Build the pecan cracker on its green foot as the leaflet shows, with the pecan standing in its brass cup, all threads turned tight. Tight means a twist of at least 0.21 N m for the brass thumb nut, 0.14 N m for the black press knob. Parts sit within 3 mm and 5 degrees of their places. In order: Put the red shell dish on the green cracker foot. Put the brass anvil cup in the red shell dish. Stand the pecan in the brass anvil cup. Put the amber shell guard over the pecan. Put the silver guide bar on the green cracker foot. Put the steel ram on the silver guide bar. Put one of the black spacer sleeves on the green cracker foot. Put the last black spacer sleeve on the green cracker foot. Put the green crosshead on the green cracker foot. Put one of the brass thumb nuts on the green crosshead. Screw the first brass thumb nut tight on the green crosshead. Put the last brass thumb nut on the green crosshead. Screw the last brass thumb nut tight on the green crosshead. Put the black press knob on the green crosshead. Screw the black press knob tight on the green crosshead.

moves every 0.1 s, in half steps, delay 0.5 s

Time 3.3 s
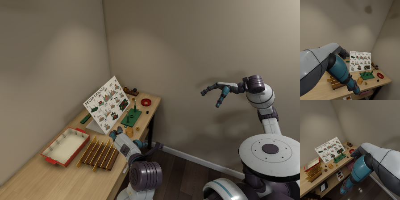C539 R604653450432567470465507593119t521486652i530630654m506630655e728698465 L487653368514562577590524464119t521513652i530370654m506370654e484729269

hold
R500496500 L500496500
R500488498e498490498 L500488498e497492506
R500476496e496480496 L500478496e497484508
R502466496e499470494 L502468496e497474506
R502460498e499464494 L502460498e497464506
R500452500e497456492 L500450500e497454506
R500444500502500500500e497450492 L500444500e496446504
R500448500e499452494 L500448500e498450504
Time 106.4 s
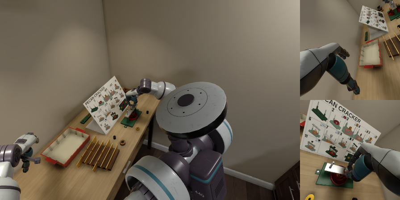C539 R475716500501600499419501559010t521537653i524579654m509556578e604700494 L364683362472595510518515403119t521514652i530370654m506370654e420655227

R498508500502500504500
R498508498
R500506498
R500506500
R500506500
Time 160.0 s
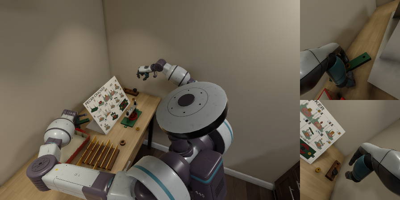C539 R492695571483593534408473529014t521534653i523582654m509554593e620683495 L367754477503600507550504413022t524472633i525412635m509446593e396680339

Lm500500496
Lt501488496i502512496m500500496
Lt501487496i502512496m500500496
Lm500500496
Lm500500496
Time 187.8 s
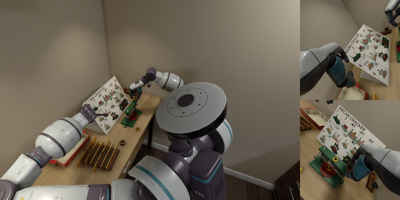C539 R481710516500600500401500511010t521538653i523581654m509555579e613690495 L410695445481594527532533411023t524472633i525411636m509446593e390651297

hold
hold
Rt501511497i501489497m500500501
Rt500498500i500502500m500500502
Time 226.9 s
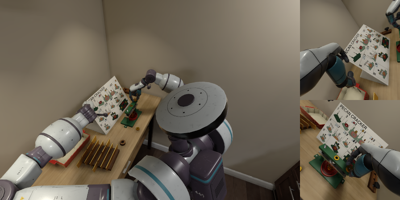C539 R481713516500600500401500511002t508542654i536575655m509555588e614690495 L410695445481594527532533411023t524472633i525411636m509446593e390651297

Rt501496500i500505500
Rt499496500
Rt494498500i506502500
Rt487503500i512498500
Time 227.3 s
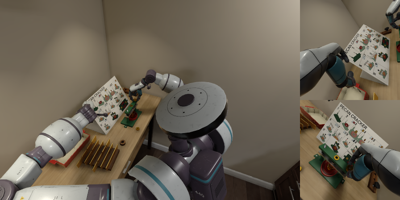C539 R481714516499600500401499511009t518538653i525580654m509555588e614690495 L410696445481594527532533411023t524472633i525411636m509446593e390651297

Rt483508500i516493500
Rt485510500i513491500
Rt495510499i505490499
Rt506513499i497488498
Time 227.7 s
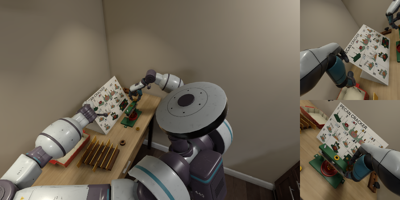C539 R481713516499600500401500511015t521534653i524584654m509555588e614690495 L410695445481594527532533411023t524472633i525411636m509446593e390651297

Rt512514498i493486496
Rt514509500i494490498
Ri494491497
Rt514508499
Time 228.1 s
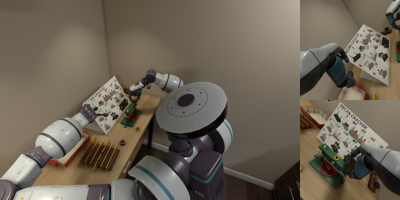C539 R481713516500600500401500511007t504540654i540579655m509555588e614690495 L410695445481594527532533411023t524472633i525411636m509446593e390651297

Rt513509498i493491496
Rt514510496i493491495
Rt515511496i493490495
Rt515513495i494489495
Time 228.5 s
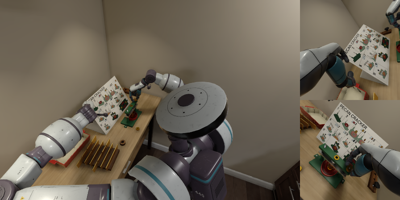C539 R481713516500600500401500511000t505546653i539573654m509555588e614690495 L410695445481594527532533411023t524472633i525411636m509446593e390651297

Rt514514496i494488496
hold
Rt504500500i496501500
Rt501497499i498504500
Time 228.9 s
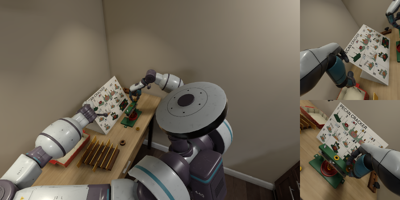C539 R481713516499600500401499511004t510541654i534576655m509555588e614690495 L410696445481594527532533411023t524472633i525411636m509446593e390651297

Rt500496499i499505500
Rt497497500i503503500
Rt490501500i510500500
Rt484506500i515494500
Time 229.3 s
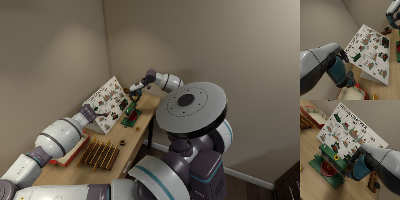C539 R481714516499600500401499511010t520538654i525580654m509555588e614690495 L410696445481594527532533411023t524472633i525411636m509446593e390651297

Rt484510500i515491500
Rt492510500i509491500
Rt502512499i500489498
Rt511514498i494486496
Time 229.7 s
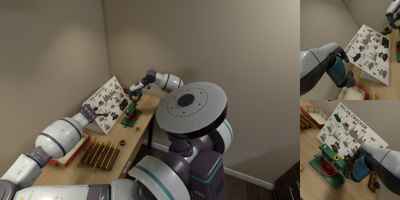C539 R481713516500600500401500511015t520534653i523585655m509555588e614690495 L410695445481594527532533411023t524472633i525411636m509446593e390651297

Rt512514498i492486496
Rt513508499i494491497
Rt513508500i494491497
Rt514509498i494491496
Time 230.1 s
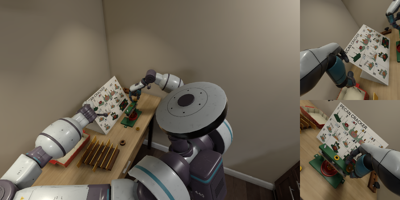C539 R481713516500600500401500511004t502541654i541577655m509555588e614690495 L410695445481594527532533411023t524472633i525411636m509446593e390651297

Rt514510497i493491495
Rt515511496i493490495
Rt515513496i494489496
Rt514514496i495488496
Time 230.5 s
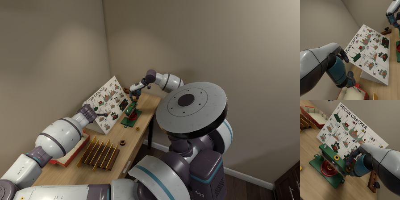C539 R481713516499600500401499511000t505545653i538573655m509555588e614690495 L410695445481594527532533411023t524472633i525411636m509446593e390651297

Rt512515495i495487496
R500500498t510516495
Rt502498499i497503500
Rt501496500i500505500
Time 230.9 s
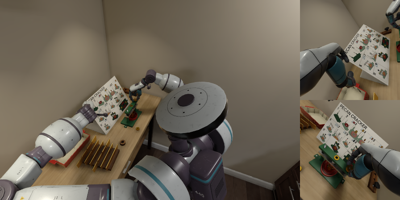C539 R481714516500600500401500511006t511540654i532578654m509555588e614690495 L410696445481594527532533411023t524472633i525411636m509446593e390651297

Rt499496500i502505500
Rt492499500i507502500
Rt485504500i513497500
Rt483509500i516492500
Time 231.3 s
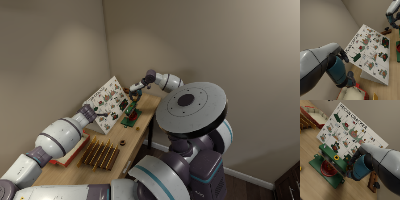C539 R481714516499600500401499511010t521537654i523580655m509555588e614690495 L410696445481594527532533411023t524472633i525411636m509446593e390651297

Rt488510499i512490499
Rt498511499i503490499
Rt507513499i495488497
Rt512514498i492486496
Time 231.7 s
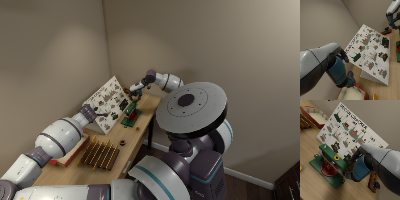C539 R481714516500600500401500511016t519534653i526585655m509555588e614690495 L410695445481594527532533411023t524472633i525411636m509446593e390651297

Rt513509500i494491498
Rt514508499i495491497
Rt514509499i495491497
Rt514510498i494491496
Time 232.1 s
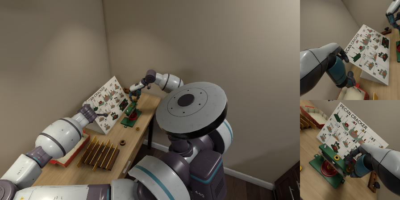C539 R481714516500600500401500511001t502544653i541575654m509555588e614690495 L410696445481594527532533411023t524472633i525411636m509446593e390651297

Rt514511497i493491496
Rt515512496i493490495
Rt514513495i493489495
Rt514515495i495487495
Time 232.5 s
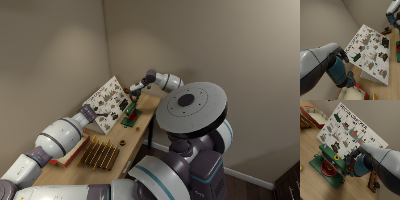C539 R481713516499600500401499511000t506544654i537574655m509555588e614690495 L410695445481594527532533411023t524472633i525411636m509446593e390651297

Ri497487496
Rt504500499i497502500
Rt501497499i498504500
Rt500496499i499505500
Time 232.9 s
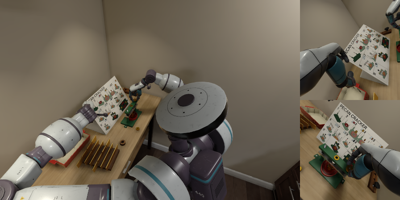C539 R481714516499600500401499511006t512540654i531578655m509555588e614690495 L410696445481594527532533411023t524472633i525411636m509446593e390651297

Rt496498500i505503500
Rt489501500i512499500
Rt484507500i516493500
Rt485510500i514491500
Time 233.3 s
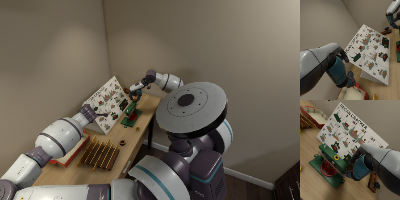C539 R481714516499600500401499511010t520537654i524581654m509555588e614690495 L410696445481594527532533411023t524472633i525411636m509446593e390651297

Rt493510500i506491499
Rt503512500i498489498
Rt511514499i493486497
Rt514510499
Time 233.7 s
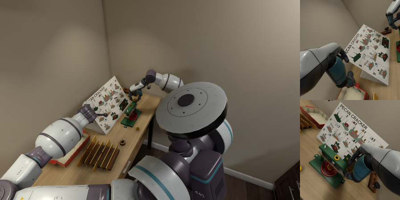C539 R481714516500600500401500511016t516534653i529585655m509555588e614690495 L410695445481594527532533411023t524472633i525411636m509446593e390651297

Ri494491497
Rt514509499
Rt513510498i493491496
Rt514511497i493491496
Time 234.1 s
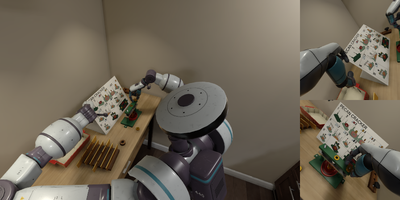C539 R481714516500600500401500511000t503544653i540574654m509555588e614690495 L410695445481594527532533411023t524472633i525411636m509446593e390651297

Rt515512496i493490495
Rt515513495i494489495
Rt514514495i494488495
Rt512515495
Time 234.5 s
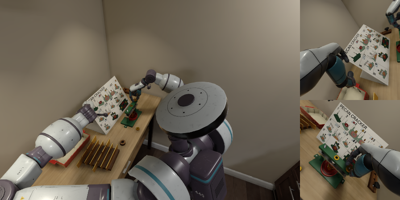C539 R481713516499600500401499511001t507543654i537574655m509555588e614690495 L410696445481594527532533411023t524472633i525411636m509446593e390651297

Rt505500500i496501500
Rt502498499i498503500
Rt501496499i499505500
Rt498497500i502504500
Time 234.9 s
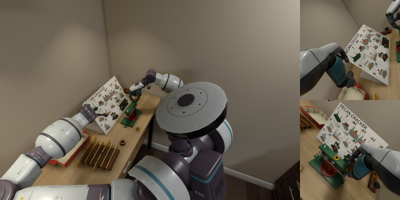C539 R481714516499600500401499511008t514539654i530579655m509555588e614690495 L410696445481594527532533411023t524472633i525411636m509446593e390651297

Rt491500500i508501500
Rt485505500i515496500
Rt484509500i516491500
Rt489510500i510490500
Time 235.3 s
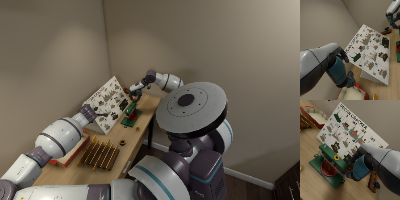C539 R481714516499600500401499511012t520536653i524582655m509555588e614690495 L410695445481594527532533411023t524472633i525411636m509446593e390651297

Rt499511500i501489499
Rt509514499i494487497
Rt513515498i493486495
Rt514509499i495491497
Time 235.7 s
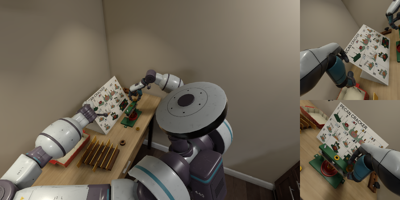C539 R481714516500600500401500511014t512535653i532584655m509555588e614690495 L410695445481594527532533411023t524472633i525411636m509446593e390651297

Ri494491497
Rt514508499i493492497
Rt515510498i493491496
Rt515511496i493491495
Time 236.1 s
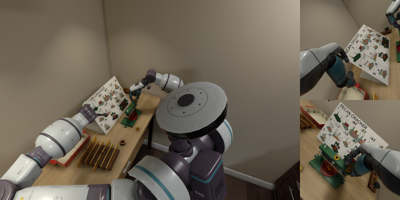C539 R481714516500600500401500511000t503545653i540573654m509555588e614690495 L410695445481594527532533411023t524472633i525411636m509446593e390651297

Rt515512495i493490495
Rt515514495i494489495
Rt514515496i495487496
Ri497487496
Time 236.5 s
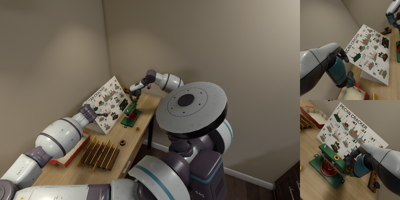C539 R481714516499600500401499511001t507543654i536574655m509555588e614690495 L410696445481594527532533411023t524472633i525411636m509446593e390651297

Rt505499500i497503500
R500500500t503496500i498505500
Rt502496499i500505500
Rt495498499i505502500
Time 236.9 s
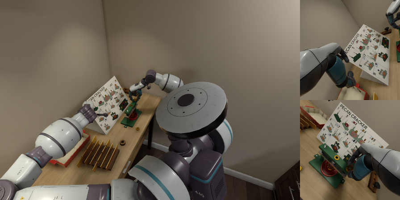C539 R481714516499600500401499511008t514538653i528579654m509555588e614690495 L410696445481594527532533411023t524472633i525411636m509446593e390651297

Rt487503500i512498500
Rt483507500i516493500
Rt486510500i514491500
Rt495511500i505490499
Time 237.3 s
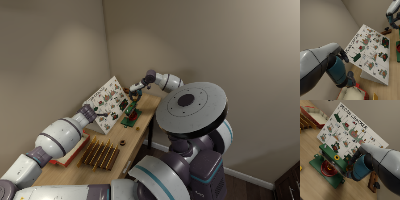C539 R481714516499600500401500511013t520536654i524583654m509555588e614690495 L410695445481594527532533411023t524472633i525411636m509446593e390651297

Rt506513500i497488498
Rt512515498i492486496
Rt514509499i494490497
Ri495491497
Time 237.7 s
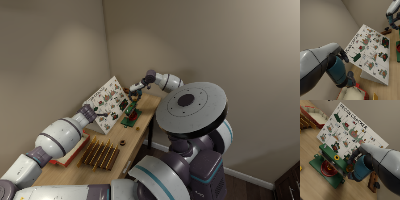C539 R481714516500600500401500511012t508536653i535582655m509555588e614690495 L410696445481594527532533411023t524472633i525411636m509446593e390651297

Rt513508499i495491497
Rt513509499
Ri495491497
Rt513510498i495491496
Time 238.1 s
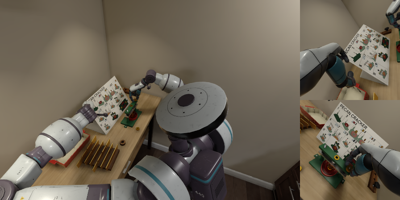C539 R481714516500600500401500511000t504546654i539572654m509555588e614690495 L410695445481594527532533411023t524472633i525411636m509446593e390651297

Rt513511498i495491496
Rt513511498
Rt513511498
Rt502499500i499502500
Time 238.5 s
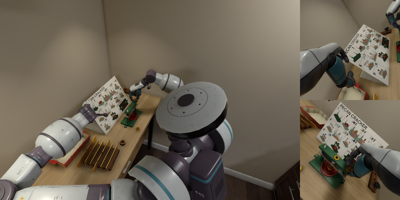C539 R481714516499600500401499511001t506543653i537574654m509555588e614690495 L410696445481594527532533411023t524472633i525411636m509446593e390651297

Rt501497500i501504500
R500500500500502500500t499496500i502505500
Rt498498500i503503500
Rt496501500i505500500
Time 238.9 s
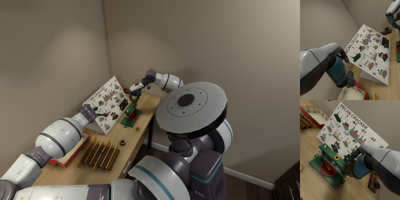C539 R481714516500600500401500511003t508542653i534576654m509555588e614690495 L410696445481594527532533411023t524472633i525411636m509446593e390651297

Rt495504500i506496500
Rt495506500i506495500
Rt498506500i502494500
Rt505509500i497491499
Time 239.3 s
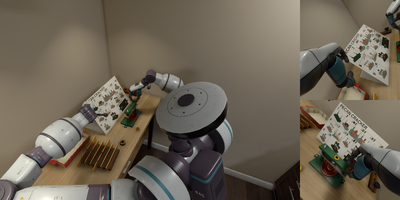C539 R481714516499600500401500511008t508539653i535580654m509555588e614690495 L410695445481594527532533411023t524472633i525411636m509446593e390651297

Rt511513499i493487497
Rt512514498i492486495
Rt513509500i494491497
hold
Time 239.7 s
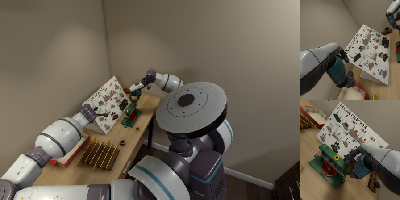C539 R481714516499600500401499511005t503541653i541578654m509555588e614690495 L410695445481594527532533411023t524472633i525411636m509446593e390651297

Ri496491497
Rt512510499i496491497
Rt512510499
hold
